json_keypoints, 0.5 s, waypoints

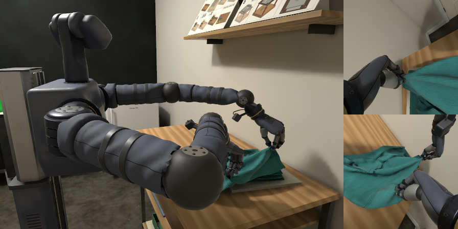R 521 -120 913, 2 1 -100, 86 52 2, 0, tips 15 41 125, 22 52 126, 5 49 126, -13 47 122, -27 49 109. L 757 -46 948, 29 13 -95, -53 85 -4, 0, tips 15 -38 125, 22 -51 126, 5 -50 126, -13 -47 122, -28 -49 109. Base. Camera 204 -758 1300, 19 95 -26, 98 -20 -1
{"right": {"points": [519.1, -120.9, 1033.4, 512.4, -125.4, 913.3, 529.5, -115.1, 913.6], "thumb": [15.3, 41.4, 125.4], "index": [22.0, 52.4, 126.3], "middle": [4.6, 49.1, 125.9], "ring": [-12.8, 47.2, 121.9], "little": [-27.2, 48.9, 109.5]}, "left": {"points": [722.1, -62.0, 1061.6, 751.4, -37.6, 947.3, 761.9, -54.6, 948.2], "thumb": [14.9, -37.8, 125.0], "index": [21.8, -50.7, 125.8], "middle": [5.1, -49.8, 126.5], "ring": [-12.9, -47.2, 121.7], "little": [-27.6, -48.8, 109.3]}, "base": [0.0, 0.0, 0.000]}

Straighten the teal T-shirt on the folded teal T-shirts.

{"right": {"points": [517.2, -49.2, 1053.3, 510.8, -63.7, 933.9, 527.9, -53.4, 933.4], "thumb": [20.7, 84.6, 100.8], "index": [18.2, 26.7, 114.1], "middle": [4.6, 37.8, 119.5], "ring": [-12.8, 47.6, 121.6], "little": [-27.6, 49.2, 109.5]}, "left": {"points": [724.3, -23.4, 1089.0, 752.9, 0.1, 974.4, 764.1, -16.5, 975.6], "thumb": [20.7, -79.6, 101.3], "index": [18.9, -27.4, 113.9], "middle": [4.9, -36.1, 118.6], "ring": [-12.9, -47.4, 121.7], "little": [-27.5, -49.6, 109.3]}}
